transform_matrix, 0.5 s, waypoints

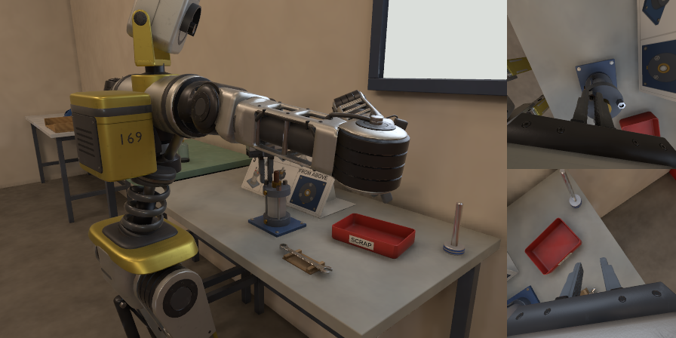R 362 -375 199, 37 -18 -91, -44 -90 0, 32. L 385 13 146, 0 0 -100, 87 -49 0, 12. Base. Camera -364 -765 473, 64 72 -26, 74 -67 -2
right matrix: 0.821 -0.439 0.366 0.362 -0.401 -0.899 -0.179 -0.375 0.407 0.000 -0.913 0.199; gripper: 0.032
left matrix: 0.491 0.871 0.000 0.385 0.871 -0.491 0.002 0.013 0.001 -0.001 -1.000 0.146; gripper: 0.012
base: 0.000 0.000 0.000

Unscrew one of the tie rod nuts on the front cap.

right matrix: 0.822 -0.438 0.365 0.362 -0.399 -0.899 -0.179 -0.375 0.407 0.001 -0.913 0.199
left matrix: 0.301 0.954 0.000 0.385 0.954 -0.301 0.001 0.013 0.001 0.000 -1.000 0.148; gripper: 0.027
